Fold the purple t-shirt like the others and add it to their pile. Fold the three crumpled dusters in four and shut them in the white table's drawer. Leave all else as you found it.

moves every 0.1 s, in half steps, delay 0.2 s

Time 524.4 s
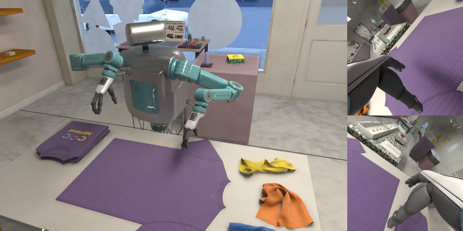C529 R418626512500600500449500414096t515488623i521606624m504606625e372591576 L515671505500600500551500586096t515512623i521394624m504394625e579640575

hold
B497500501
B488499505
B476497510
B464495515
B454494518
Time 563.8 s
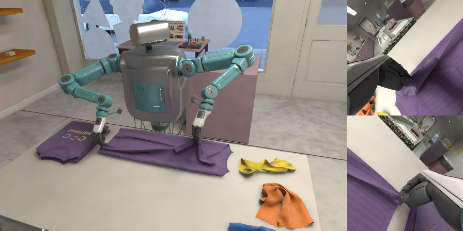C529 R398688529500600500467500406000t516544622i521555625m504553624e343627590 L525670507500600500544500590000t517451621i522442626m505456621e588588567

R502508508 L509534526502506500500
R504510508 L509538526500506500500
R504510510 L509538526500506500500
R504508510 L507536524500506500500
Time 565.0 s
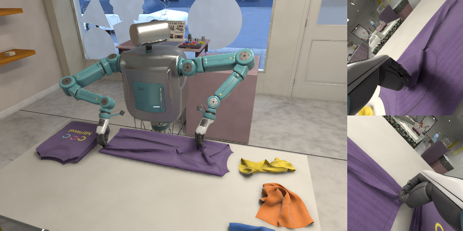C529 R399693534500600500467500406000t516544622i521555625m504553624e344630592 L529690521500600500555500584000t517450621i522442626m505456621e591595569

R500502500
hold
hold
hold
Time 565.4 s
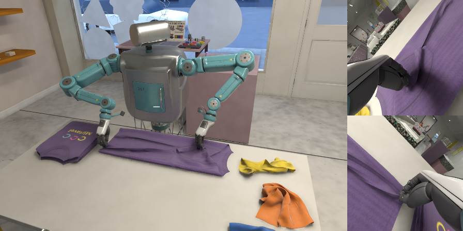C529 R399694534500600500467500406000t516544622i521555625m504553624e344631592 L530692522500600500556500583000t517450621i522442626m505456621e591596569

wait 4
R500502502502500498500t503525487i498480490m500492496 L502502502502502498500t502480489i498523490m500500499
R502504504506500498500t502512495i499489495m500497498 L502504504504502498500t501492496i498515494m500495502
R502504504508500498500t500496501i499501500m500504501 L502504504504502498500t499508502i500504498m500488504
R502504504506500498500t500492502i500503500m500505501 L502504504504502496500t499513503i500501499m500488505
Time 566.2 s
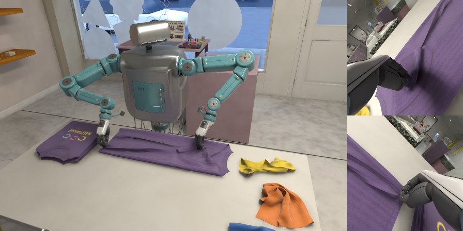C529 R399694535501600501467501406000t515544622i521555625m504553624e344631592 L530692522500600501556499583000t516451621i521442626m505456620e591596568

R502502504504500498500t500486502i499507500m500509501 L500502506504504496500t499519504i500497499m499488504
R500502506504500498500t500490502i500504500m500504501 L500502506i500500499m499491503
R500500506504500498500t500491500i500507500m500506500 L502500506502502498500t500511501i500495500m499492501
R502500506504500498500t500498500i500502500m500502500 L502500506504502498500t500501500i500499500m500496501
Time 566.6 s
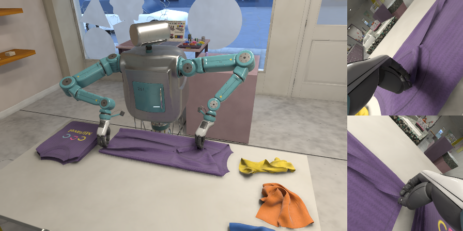C529 R400695536502600506467506406010t515535624i521559625m504560625e344630592 L530693523503600504558496581007t515464624i521441625m505444624e591595567

R504500506504500498500t500496500i500505500m500505500 L502500506504504498500t500503499i500495500m500493500
R502500504t500498500i500502500m500503500 L502500506502504498500t500500499i500498500m500497500
R502498506504500500500t500495500i500505500m500506500 L502500508502502498500t500505500i500494500m500493500
R502498506504500498500t500498500i500502500m500502500 L500500508504502498500t500502500i500498500m500497500
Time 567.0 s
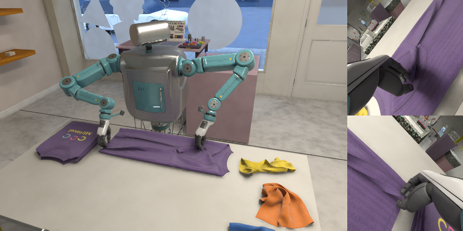C529 R400695537503600508467509406021t515529624i521565625m504565625e344630592 L531693525504600506560493580020t515471624i521436625m504437625e590594567

R504500506504500498500t500495500i500506500m500505500 L500498506504502496500t500506500i500495500m500494500
R504500510t500498500i500503500m500502500e500494498 L502498508502504496500t500502500i500498500m500498500
R505500516502500500500t500496500i500504500m500504500 L504500512502506498500t500504500i500496500m500496500
R505500520 L504500514504506498500
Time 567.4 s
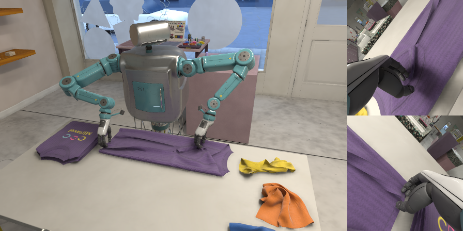C529 R401695539504599511467512406030t515524624i521570625m504570625e344630592 L531693527507599508561490578029t515475624i521431625m504431625e590593566

R507502522502500500500t500497500i500502500m500503500 L503500516504506498500t500503500i500498500m500497500
R509500524t500497500i500502500 L503500518502508498500t500503500i500498500m500497500
R509500524m500502500 L505500518502508498500
R509500524502500498500t500498500i500502500 L505500518504508498500t500502500i500498500
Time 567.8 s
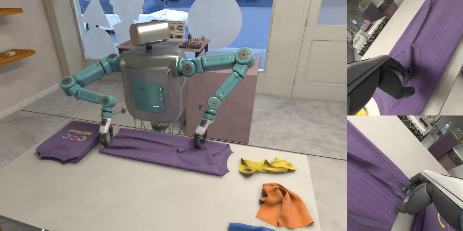C529 R403695544504599512467513406036t515522624i521572625m504573625e343630592 L532693530508599510565487575035t515478624i521428625m504429625e589590567

R509500524 L505500518504508496500i500499500
R509500524t500498500i500502500m500502500 L505500516502508496500t500502500i500499500m500498500
R509498522 L506496514502506498500i500499500
R509494518 L510494512502506498500
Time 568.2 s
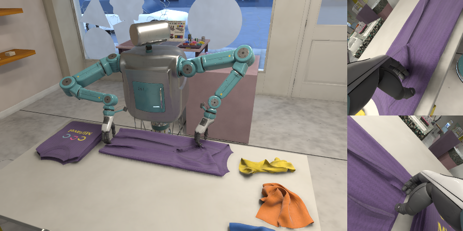C529 R405695549505599513467514406040t515520624i521574625m504574625e343631594 L533693534511599511569484571038t515480624i521426625m504427625e589588566

R508486510498496502500 L518488505502508500500
R510478502496492502500e500486492 L524480497500510502500
R510474496496490502500e500482490 L528474489498510502500
R510472494496490502500e500486490 L530474487498510502500
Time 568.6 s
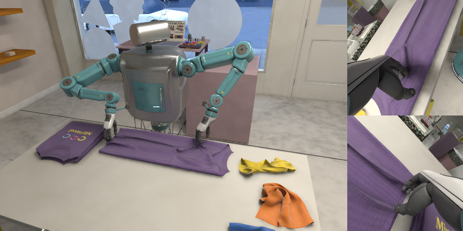C529 R407692551504599511470512405042t515519624i521575625m504576625e343631593 L537690535512599511573484566040t515481624i521426626m504425625e586581567

R508470494494492502500e498486492 L531472485500510502500
R510470494494492500500 L531472485500508500500t501501500i500499500
R510470492494490500500 L530472487498508500500
R510472494496490502500 L528474489498508502500
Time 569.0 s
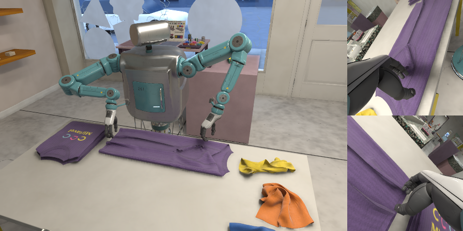C529 R408687550502600508476508403042t515519624i521575625m504576625e343628592 L542685532512599510577485562041t515481624i521426626m504425625e582573566

R506482496 L520484493500506502500
hold
hold
L500500500
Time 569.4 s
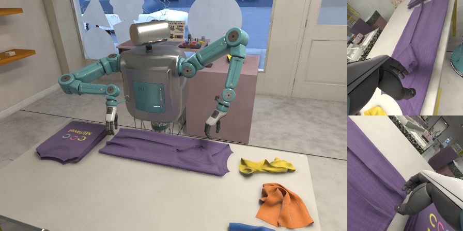C529 R410682549501600506481506402042t515519624i521575625m504576625e343626590 L547681530511599508580486558042t515481624i521425626m504425625e577565565

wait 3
L485508483498504504500
L469516467496510506500
L463522459496512508500
L463522459496512508500
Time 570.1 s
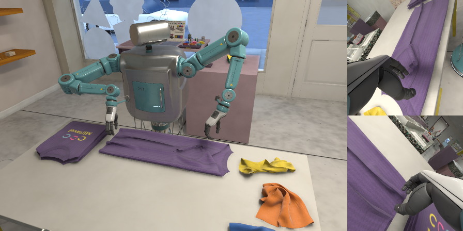C529 R410682549501600506480506402042t515519624i521575625m504576625e343626590 L546681529510599508581487557042t515482624i521425626m504425625e577566564

L463520461494512508500
L463520463494510508500
L465518465494510508500
L469518469494512508500
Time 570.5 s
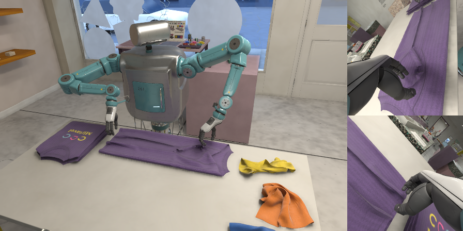C529 R410682549501600506480506402042t515519624i521575625m504576625e343626590 L537686519505600503587494549042t515482624i521425626m504425625e578576554

L475518479496510506500
L480518489498506504500
L486516498498504504500
L490514500498504502500
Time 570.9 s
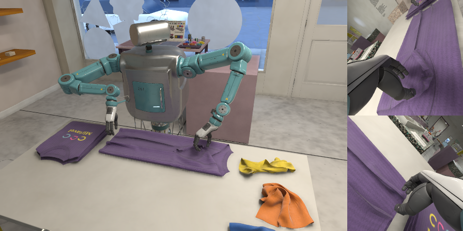C529 R410682549501600506480506402042t515519624i521575625m504576625e343626590 L530690514500600500591500543042t515482624i521425626m504425625e578583550

L490514504500504502500
L490512508500504502500
L492508514500504502500
L491504520
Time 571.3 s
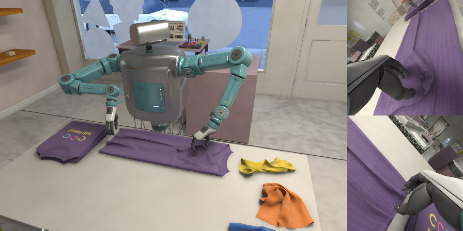C529 R410682549501600506480506402042t515519624i521575625m504576625e343626590 L528693514499600500592502540042t515482624i521425626m504425625e579586549

L491502524500502500500
L491502524500504500500
L491502526
L491500526500502500500
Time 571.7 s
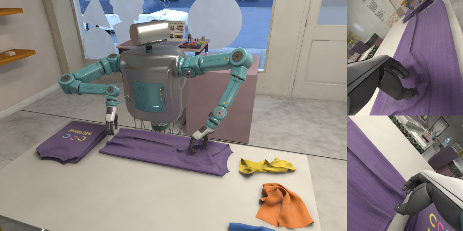C529 R410682549501600506480506402042t515519624i521575625m504576625e343626590 L526694518498600500592502538042t515482624i521425626m504425625e580587550

L491500526
L491500526500502500500
L493500526500502500500
L493500526500502500500
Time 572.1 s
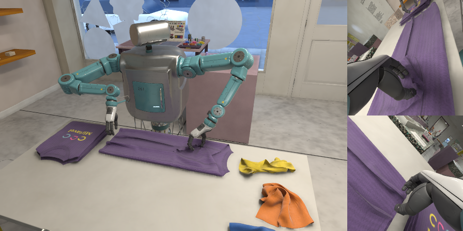C529 R410682549501600506480506402042t515519624i521575625m504576625e343626590 L524695524498600499593502536042t515482624i521425626m504425625e583589553

L493502526500504500500
L491502526
L491500526
L491498524500502500500
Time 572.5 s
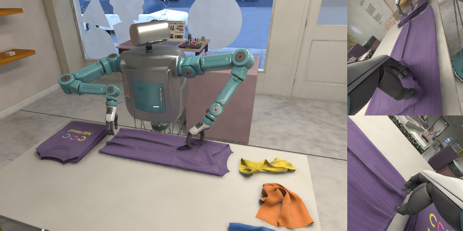C529 R410682549501600506480506402042t515519624i521575625m504576625e343626590 L523695528498600499594502535042t515482624i521425626m504425625e584589555

L493496524
L497490520500504500500
L504476512500508498500
L508462504502512496500
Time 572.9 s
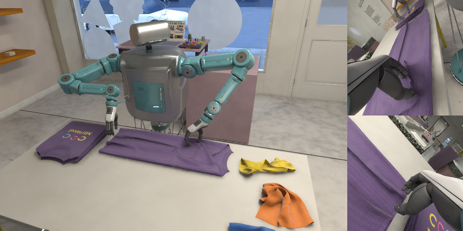C529 R410682549501600506480506402042t515519624i521575625m504576625e343626590 L521694534498600499594502533042t515482624i521425626m504425625e586590559

L510452498502514498500
L512452496502514498500
L508468496
hold
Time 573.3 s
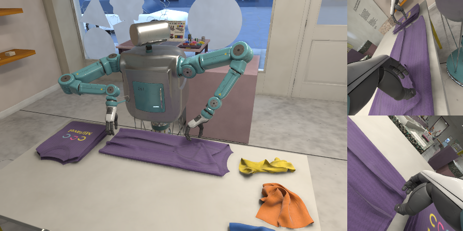C529 R410682549501600506480506402042t515519624i521575625m504576625e343626590 L523687535499600500597501526042t515482624i521425626m504425625e581579557

R500500500 L502500500
hold
L500500500
B498500500
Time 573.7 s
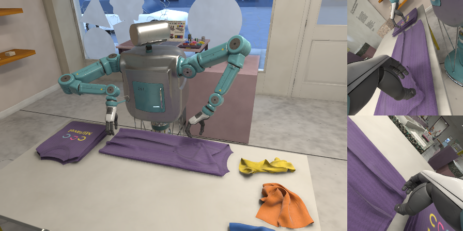C529 R410682549501600506480506402042t515519624i521575625m504576625e343626590 L524683535500600500597500522042t515482624i521425626m504425625e578574557

B490497500
B476493499
R500498504498500500500 B464490499
B459489499
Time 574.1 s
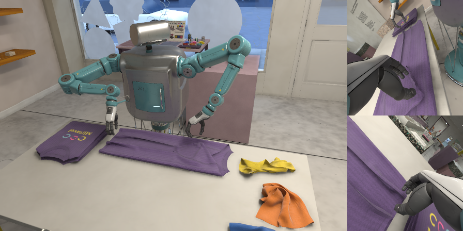C529 R410682550501600506480506402042t515519624i521575625m504576625e343626592 L524683536500600501597500522042t515482624i521425626m504425625e578574559

B463490499
B477493499
hold
hold
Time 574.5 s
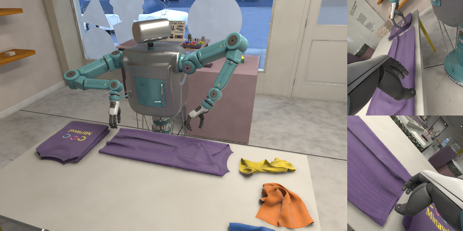C529 R411682570501600505480505402042t515519624i521575625m504576625e344626612 L525683555500600500598500522042t515482624i521425626m504425625e579574578

hold
R500498502
hold
hold
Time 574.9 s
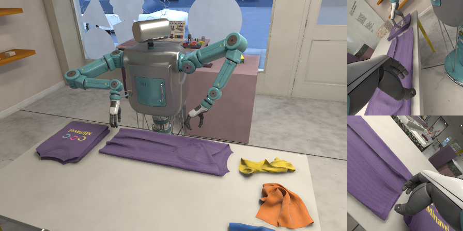C529 R411682570501600505480505402042t515519624i521575625m504576625e344626611 L524683555500600500598500522042t515482624i521425626m504425625e579574577

hold
hold
hold
hold
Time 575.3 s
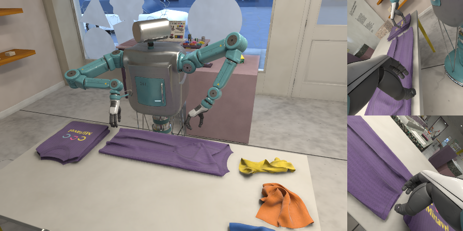C529 R410682570501600505480505402042t515519624i521575625m504576625e344626612 L524683555500600500598500522042t515482624i521425626m504425625e579574577

Le510508508
hold
Le512510512
Le514512514
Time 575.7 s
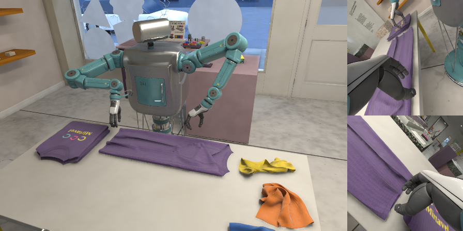C529 R410682570501600505480505402042t515519624i521575625m504576625e344626612 L524683555500600500598500522042t515482624i521425626m504425625e580575578

hold
Le510510510
hold
Le512512512
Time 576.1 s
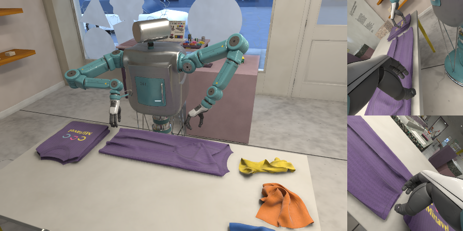C529 R411682570501600505480505402042t515519624i521575625m504576625e344626612 L524683555500600500598500522042t515482624i521425626m504425625e582576580

Le514514514
Le514516514
Le514516514
Le515518519
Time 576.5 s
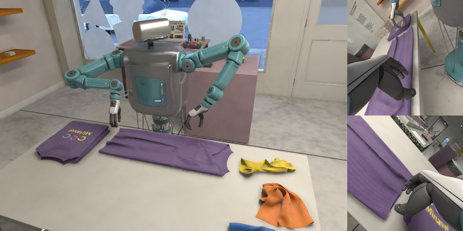C529 R410682570501600505480505402042t515519624i521575625m504576625e344626612 L524683555500600500598500522042t515482624i521425626m504425625e584579583

Le515522521
Le517526523
Le519528525
Le519534527
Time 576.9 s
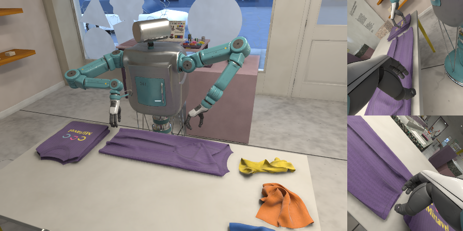C529 R410682570501600505480505402042t515519624i521575625m504576625e344626612 L524683555500600500598500522042t515482624i521425626m504425625e589584588

Le517532525
Le515534525
Le513534524
Le511532522
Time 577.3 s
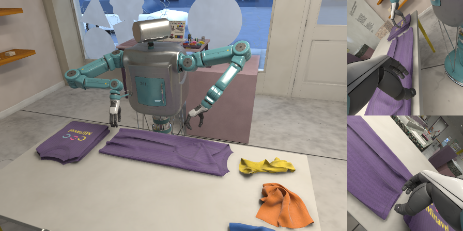C529 R411682570501600505480505402042t515519624i521575625m504576625e344626612 L524683555500600500598500522042t515482624i521425626m504425625e592590592

Le509534520
hold
Le504512508
hold
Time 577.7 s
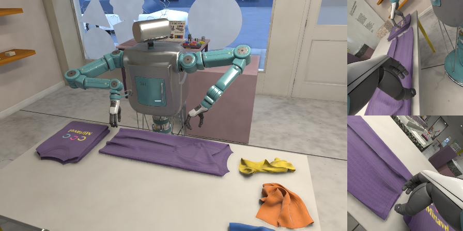C529 R410682570501600505480505402042t515519624i521575625m504576625e344626612 L524683555500600500598500522042t515482624i521425626m504425625e594598597

hold
hold
R502500500500488500500 L467498485500504500500
R502502500498476500500 L431496470500510500500m500499500
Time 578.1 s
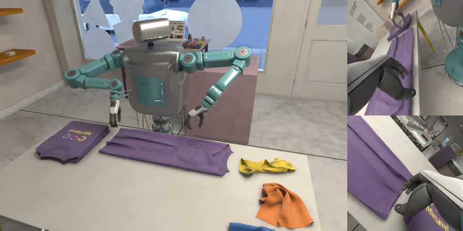C529 R410682570501600505480505402042t515519624i521575625m504576625e344626612 L524683555500600500598500522042t515482624i521425626m504425625e595598598

R502504500498472500500 L417496463500512500500
R504502502498472498500t500499500i500501500 L417496463500512500500t500501500i500499500
R504502502498474498500 L417494465500512500500
R502502502498474500500m500501500 L417494463498510500500m500499500
